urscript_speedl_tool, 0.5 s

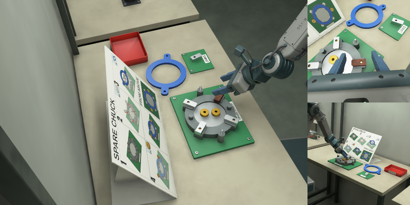R 176 836 761, -61 71 35, 50 0 87, 63. Base. Camera 938, -5 77 64, 100 6 0

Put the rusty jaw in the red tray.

speedl(in_tool([-0.014, -0.005, -0.007, -0.01, 0.02, 0.00]), a=5)
rq_move(110)
set_base([0.000, 0.000, 0.000])
